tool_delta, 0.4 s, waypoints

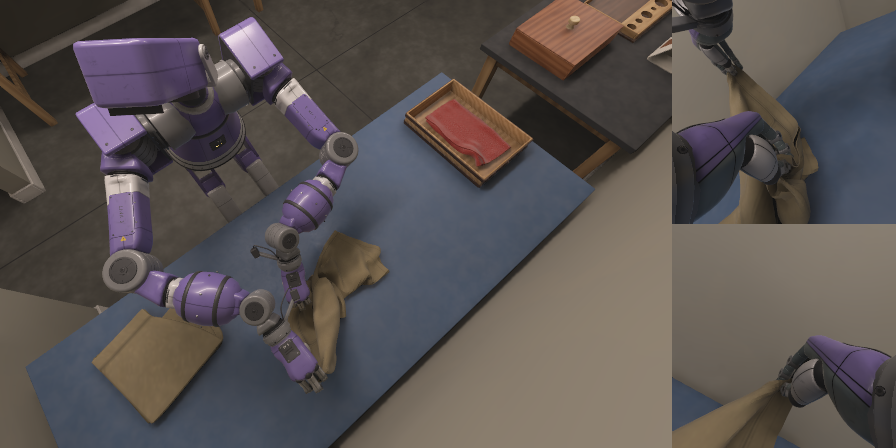R -65 853 -31, 34 84 -43, 51 -55 -66, 0, tips 11 49 120, 22 55 125, 3 59 126, -12 50 122. L -143 980 174, 3 100 -8, -27 9 96, 0, tips 14 -46 121, 24 -55 125, 5 -57 125, -12 -51 122. Base. Camera 1059, -3 92 38, 100 3 0

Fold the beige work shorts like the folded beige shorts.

R497513475499498503500t509525485i497480490m501487494r500500500 L442514459506502511500t505471483i496521490m500511495r500500500 B500500500
